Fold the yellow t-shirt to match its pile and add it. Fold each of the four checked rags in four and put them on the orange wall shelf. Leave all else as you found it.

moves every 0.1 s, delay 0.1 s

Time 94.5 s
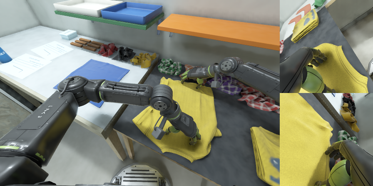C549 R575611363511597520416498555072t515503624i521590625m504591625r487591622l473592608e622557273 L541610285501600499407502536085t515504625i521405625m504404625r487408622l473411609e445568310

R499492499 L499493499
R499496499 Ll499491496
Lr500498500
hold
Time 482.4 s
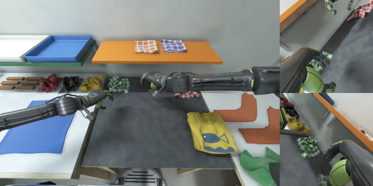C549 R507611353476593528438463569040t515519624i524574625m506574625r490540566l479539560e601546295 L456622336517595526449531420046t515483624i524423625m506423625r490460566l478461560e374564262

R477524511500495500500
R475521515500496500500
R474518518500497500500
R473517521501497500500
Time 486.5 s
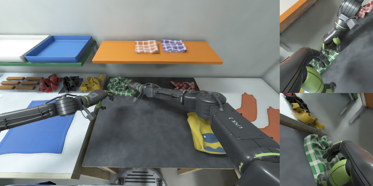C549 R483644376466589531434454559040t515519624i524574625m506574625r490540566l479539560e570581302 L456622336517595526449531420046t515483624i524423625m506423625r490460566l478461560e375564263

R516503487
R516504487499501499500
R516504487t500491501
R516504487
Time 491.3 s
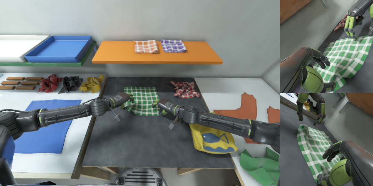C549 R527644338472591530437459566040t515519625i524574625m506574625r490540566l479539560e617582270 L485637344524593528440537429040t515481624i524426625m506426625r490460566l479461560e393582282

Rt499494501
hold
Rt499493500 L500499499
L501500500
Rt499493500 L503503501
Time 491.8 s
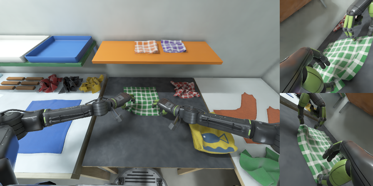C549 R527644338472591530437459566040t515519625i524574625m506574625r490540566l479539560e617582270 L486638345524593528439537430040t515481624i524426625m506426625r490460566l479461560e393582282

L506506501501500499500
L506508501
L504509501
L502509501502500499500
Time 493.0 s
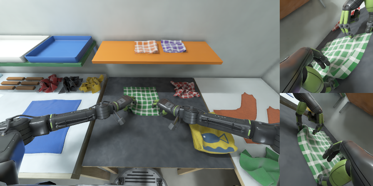C549 R527644338472591530437459566039t514520624i524574625m506574625r490540566l479539560e617582270 L487644345527591531440541431037t515478624i524426625m506426625r490460566l479461560e394588279

R500502493 L488501488499501501500
R500503492t501493501 L489501487t500505501
R499503491499500500500 L490501487499501500500
R499503490 L490501487
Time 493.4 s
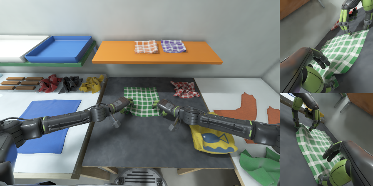C549 R527644336473592529436460566040t513520624i524574625m506574625r490540566l479539560e617582270 L482644340527592529438540432038t515479624i524426625m506426625r490460566l479461560e390587275

R499503490499500499500t502493501 L491501486499501501500t500505501
R499503490t503493501 L492501486
R499503488498500500500t503493500 L493501486499501501500t500506500
R499503486498500500500e502498499 L494502485t500506500
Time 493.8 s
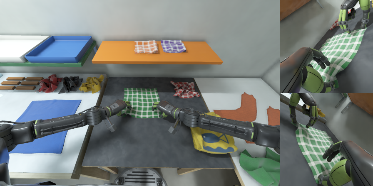C549 R527644333474592529436461566040t514519625i524574625m506574625r490540566l479539560e618582268 L479644335526592529437539432038t515480624i524426625m506426625r490460566l479461560e387585272

R499503484498500499500t503494500e502499498 L494502484499501501500
R498503484e502501496 L494502483499501501500t500505501
R498503483e502502494 L495501483499501501500
R499503482498500499500e502503494 L496502483
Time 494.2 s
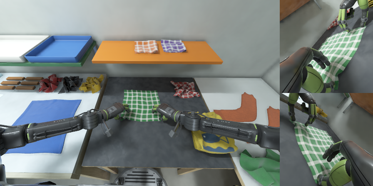C549 R526644327475593528436462567040t515519624i524574625m506574625r490540566l479539560e619581267 L477644328525593527436537433039t515481624i524426625m506426625r490460566l479461560e384584268

R498503482e502503494 L497502483499501501500
R498503483498500499500 L496502483498501501500
R499503484 L497502484t501506500
R499503484498500499500t501495501 L497502484499501501500
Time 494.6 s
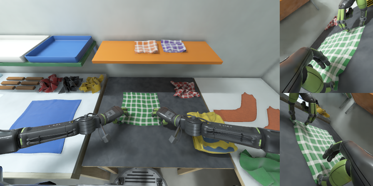C549 R526644321476594526435465567040t516519624i524574625m506574625r490540566l479539560e620582265 L476644322525593525435536433039t514480624i524426625m506426625r490460566l479461560e382583265

R499503483 L497502483499501502500
R498503482498500499500 L497502483t501506501
R498503482t501495501 L498502483498501501500
R498503483498500499500t500495501 L498502483t502506501e496496496
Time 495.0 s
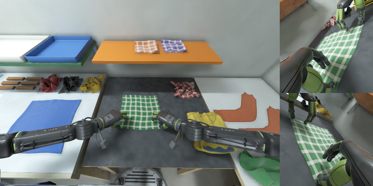C549 R525645315477594525434467568040t516520624i524574625m506574625r490540566l479539560e621582263 L475644316523594524433533434039t514480624i524426625m506426625r490460566l479461560e380582262

R498503483 L498502483499501501500
R499503483498500499500 L498502484499501501500
R499503485 L498502486
R499503489 L499502490499500501500
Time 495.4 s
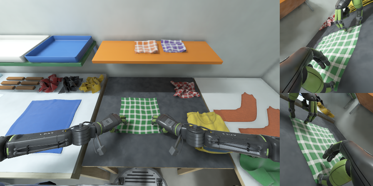C549 R525644309479595523434468568039t515520625i524574625m506574625r490540566l479539560e622583261 L474644310523595522432532434039t515481624i524426625m506426625r490460566l479461560e378581260

R500503493t501494501 L499502494
R500503496
R500503497t501493500
Rt501492500
Rt501489500i500503500m500503500 Lt501509500i500497500m500497500
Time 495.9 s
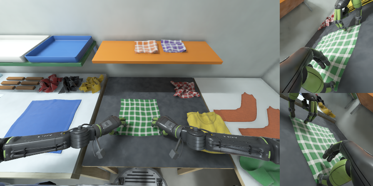C549 R524645308479595523434469568039t515520624i524574625m506574625r490540566l479539560e622583261 L474644308522595522431531434040t515481624i524426625m506426625r490460566l479461560e378581260

R500503498498500499500t501489500 L500502499498500501500t501510500
R499504498496500497500t501489500 L501502500497500502500t500510500
R498504500495500496500t500489500 L502503501496500504500t500509500
R498504500494501495500 L502503501494500506500
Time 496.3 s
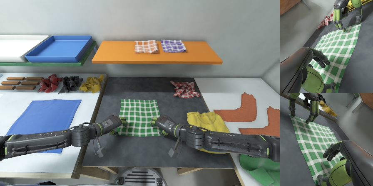C549 R524645308482596519433474569046t516516624i524577625m507577625r490540566l479539560e621582264 L475644309519596518431526433046t516484624i524423625m506423625r490460566l479461560e379580263

R498505500493501494500 L501503501493500507500
R498505500492500494500t499492501 L501503501494500507500
R499505499493500494500t499493501 L501503501494499506500t499505500
R499505498493500493500t499495501e491493518 L501503500494500506500t498504501
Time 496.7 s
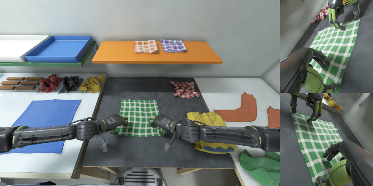C549 R523646309491599510432486572049t516514624i524577625m507577625r490540566l479539560e618580271 L475645309510599509429513431048t516487624i524423625m506423625r490460566l479461560e382579270

R499505498493500493500 L500503499495500506500
R500505498493500494500t499496501 L500502499495500505500t498503501
R501504497494500495500t499497500 L499502499496500505500t498502500
R501504497496500496500t499497500 L499502499497500504500t498502500
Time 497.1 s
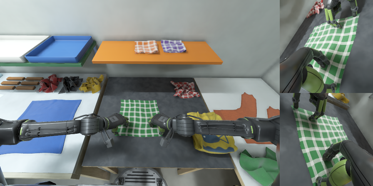C549 R523647308500600501431500572049t515514625i524577625m507577625r490540566l479539560e614578277 L475646309501600502428502430048t516486625i524423625m506423625r490460566l479461560e385578274

R501503498498500498500t499498500
Rt500503500i500498500m500498500r500500499 Lt497502500
Rt500510499i500496500m500496499r500500498l500500498 Lt498501500
Rt501516497i499493499m500493498r500500497
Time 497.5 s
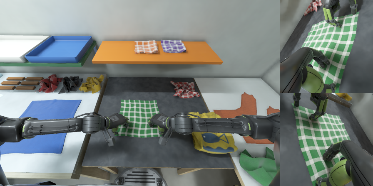C549 R523647309501600500431500572045t515516625i524576625m507575625r490540565l479539559e613578278 L475647309500600501428501430048t514486625i524423625m506423625r490460566l479461560e385578275

Rt501514498i499492499m500493499r500500497l501500497 L500500500t499500500
Rt500507499r500500497
Rt499500500r500500497l501501498
Rt499498501r500500497l500500498 Lt499499499
Rt500497501l500500498
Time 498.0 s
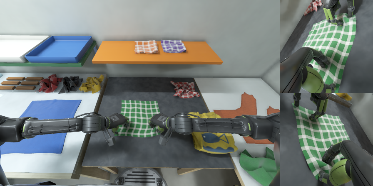C549 R523647309501600500431501572028t515526624i523570625m506569624r490540560l479540554e613578278 L475647309500600501428501430047t514485624i524423625m506423625r490460566l479461560e386578275

Ri501498501m500500501r500501499l500501499 Lt500498499
Rl500501500 Lt500499500
Rt500501500i500497500m500498500r499501502l500500501 Lt501495500i500505500m500504500
R500502497t500509498i499494499m500494499r499500501 L501500500
R499503498t501518495i499490497m499490497r500501499l500500499 Lm500504500
R499502499t502519494i499488497m499490497r500501497l500501498 L502500501t501496500i500505500m500504500
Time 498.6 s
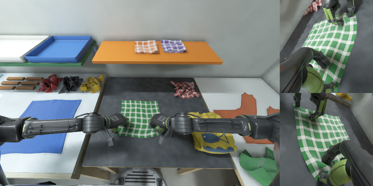C549 R523647309501600500431500572020t515530623i523567625m506565624r490541561l479540555e613578278 L475647309501600501428501430040t514481624i524425625m506427625r490460566l479461560e386578276

R500502499t501514496i499490498m500492498 L502500501i500505500m500504500
R499501500i499493499m500495499r500501497l500501498 L502500501t500497500i500505500m500504500
R499500500t500506499i499494499m500496499l500501498 L501500501t500497500i500505500m500504500
R499500500t501507498i499494499m500495499r500501498 L502500501t500497501i499506500m500504501
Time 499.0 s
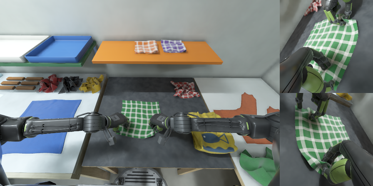C549 R522648309501600500431501572000t516543620i523558623m506557622r490542558l478541552e612578279 L476647310501600501428501430032t515478624i524429626m506431625r490460566l479461560e386578276

R499501500t501509497i499493498m500494498 L502500501t500497501i499506500m500504501
R499501501t501510497i499492498m500493498 L501500501t500496500i500506500m500505500
R499501501t501511496 L501501501t500494500i500506500m500506500
R498501501i499491498m499493498 L502501501t500494500i500506500m500506500
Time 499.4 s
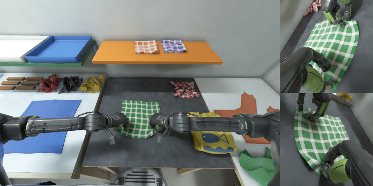C549 R522647310501600500431501572000t516542621i522556624m506555623r490543556l478542551e612578280 L477647311501600501428501430021t515473625i524437626m506438626r490460566l479461560e387578277

Rt501512495i499491497 L502501501t500495500i500507500m500506500
R499501500t501513495m499493497 L502501501t500494500i500507500m500506500
R498502501t501514495i499491497m500493497 L501501501t500494500i500507500m500506500
L501501501t500494499i500507499m500506499
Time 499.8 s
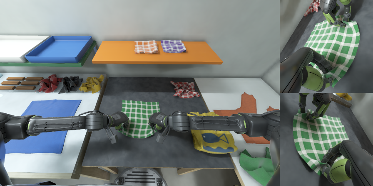C549 R521647311501600500431501572000t516542622i523555624m506553623r490543556l478542551e611578281 L478646312501600501428501430006t515466625i524445626m506445626r490460566l479461560e388579278

R498502500i499491497 L502501501t500494500i500507499m500506500
R498502500t501515494i498490497m500493497 L502501501t500494500i500507499m500506500
R499502500 Lm500505500
R500502500t501516493m499493496 L500501500t501490497i498505498m499505497r500500499l500500499
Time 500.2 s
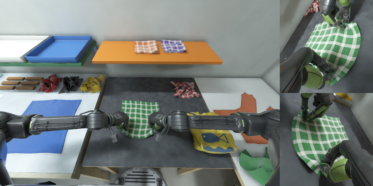C549 R520647312501600500431501572000t516541622i523554625m506552624r490543556l478542551e610578281 L479646312501600501428501430000t514465626i525450626m507450627r490460566l479461560e388579279

Rt501517493i499490496m499492496 Lt502480493i496509497m499509495r500500497l500500497
Lt503472489i495513495m498513493l501500497
Lt503472489m498514493r500500497
Lr500500497l501499497
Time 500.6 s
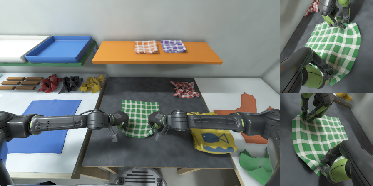C549 R520647312501600500431501572000t517541622i524553625m506552624r490543556l478542551e610578281 L479646313501600501428501430000t515465626i525453624m509450627r490460563l479461557e388579279

Lt503471488
Lm496514492r500500497l500500498
Lt503470488r500500497l500500498
Ll500500498
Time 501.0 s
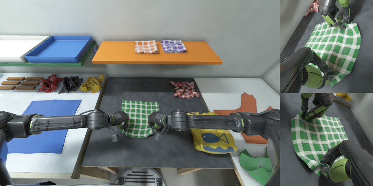C549 R520647312501600500431501572000t517541622i524553625m506552624r490543556l478542551e610578281 L479646313501600501428501430000t514465626i525454624m507450627r490460560l479460554e388579279

Lr500499497l500499498
Ll500499498
hold
R500502498 Lt503471489r500499499l500499499
R499500498t501516494i497491497m499493497 L500500499t503472489i495509496m498513493
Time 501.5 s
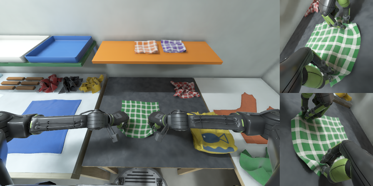C549 R520647312501600500431501572000t517541622i524553625m506552624r490543556l478542551e610578281 L479646312501600501428501430000t514465626i525454624m507450627r490459557l478459551e388579279

R499498498t501515494i497492497 L501497499r499498499
R498494498 L501493498t503473490
R498489497t501515494i498491496 L502489498i496509496m498512493
R498487497 L502487498t503474490
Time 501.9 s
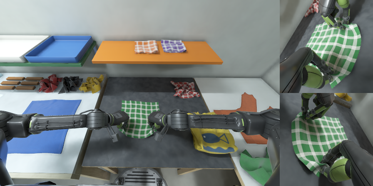C549 R520645311501600499431501572000t516541623i523554625m505551624r490543556l478542551e610578281 L479644312501600501428501430000t514465626i524453624m506450627r490458556l478458551e388578279

R499487498500500501500m500494497 L501487499
R499487499 L501487499e500491505
R500487500 L501487499t503475491
R500487499501500500500e501491503 L501487499m501510495
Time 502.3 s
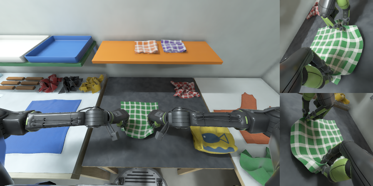C549 R519640311501600499431501572000t516541623i523554625m506551624r490543556l478542551e611575282 L479639312501600501428501430000t514465626i523453624m504452625r490458556l478458551e388575280

R500486499t501514495 L500487499499500501500
R500488499 L500489499
R500492499 L501491500
R500495499 L501494499
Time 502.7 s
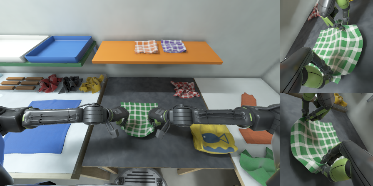C549 R519635311500600500431500572000t516541623i523554625m506551624r490543556l478542551e611572283 L480634312500600500428500430000t515465626i523453625m508452626r490458556l478458551e388572281

R500497499 L500497499
hold
hold
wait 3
R499499500
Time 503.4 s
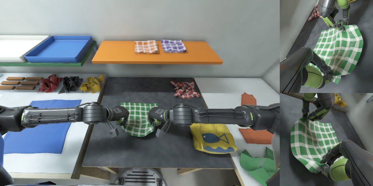C549 R519635311501600500431500572000t516541623i523554625m506551624r490543556l478542551e611572283 L479634312500600500428500430000t515465626i523453625m508452626r490458556l478458551e388572281

hold
hold
hold
R500494499 L501493499
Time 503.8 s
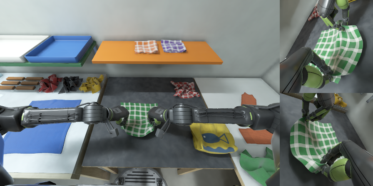C549 R519635311501600500431500572000t516541623i523554625m506551624r490543556l478542551e611572283 L479634312500600500428500430000t515465626i523453625m508452626r490458556l478458551e388572281

R500487498 L501487499
R500479498 L500479499
R500474498 L500474498
R499472498 L501472498
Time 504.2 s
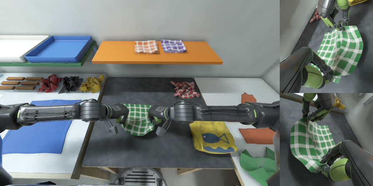C549 R519627311501600500431500572000t516541623i523554625m506551624r490543556l478542551e612568284 L480626312500600500428500430000t515465626i523453625m508452626r490458556l478458551e387569282

R499472498 L501472498
R500472499e501482504 L500472498
R500472499e501480504 L500472499
R500472498 L500472499
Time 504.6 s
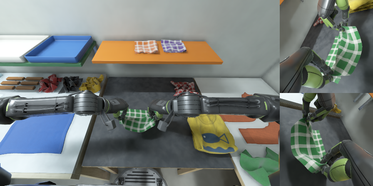C549 R519615311501600500431500572000t516541623i523554625m506551624r490543556l478542551e612561285 L480614311500600500428500430000t515465626i523453625m508452626r490458556l478458551e386563283

R499472498 L501471499
R500472498 L501472498e499483503
R500472498 L501472498e500482503
R500471499 L500472498
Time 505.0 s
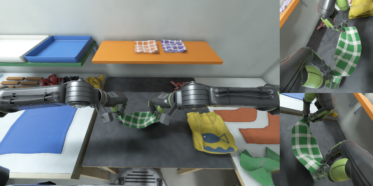C549 R519602310501600500431500573000t516541623i523554625m506551624r490543556l478542551e613554286 L480601311499600500428500430000t515465626i523453625m508452626r490458556l478458551e386555284

R499473498500499501500 L500473498
R500477498 L500477499
R500484498 L500484499
R500491499 L501491499
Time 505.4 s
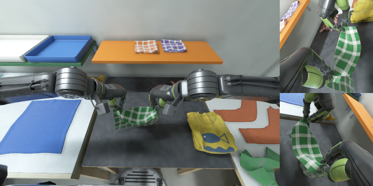C549 R519593310500600500431500572000t516541623i523554625m506551624r490543556l478542551e613549286 L480592311499600500428500430000t515465626i523453625m508452626r490458556l478458551e386551284

hold
hold
hold
hold
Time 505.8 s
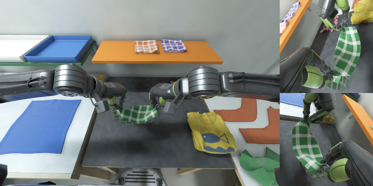C549 R519593310500600500431500572000t516541623i523554625m506551624r490543556l478542551e613549286 L480592311499600500428499430000t515465626i523453625m508452626r490458556l478458551e387550285

hold
hold
hold
hold
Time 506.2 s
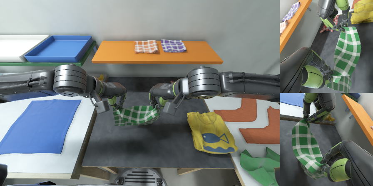C549 R519593310500600500431500572000t516541623i523554625m506551624r490543556l478542551e613549286 L480592311499600500428499430000t515465626i523453625m508452626r490458556l478458551e387550285

hold
hold
hold
hold
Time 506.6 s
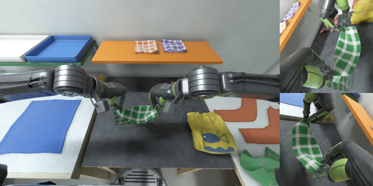C549 R519593310500600500431500572000t516541623i523554625m506551624r490543556l478542551e613549286 L480592311499600500428499430000t515465626i523453625m508452626r490458556l478458551e387550285

hold
hold
hold
hold
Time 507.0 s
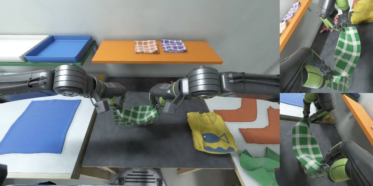C549 R519593310500600500431500572000t516541623i523554625m506551624r490543556l478542551e613549286 L480592311499600500428499430000t515465626i523453625m508452626r490458556l478458551e387550285

hold
hold
hold
hold
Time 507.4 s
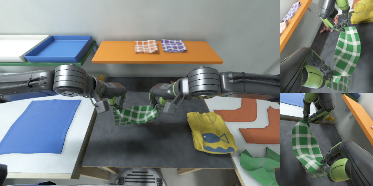C549 R519593310500600500431500572000t516541623i523554625m506551624r490543556l478542551e613549286 L480592311499600500428499430000t515465626i523453625m508452626r490458556l478458551e387550285

hold
hold
hold
hold
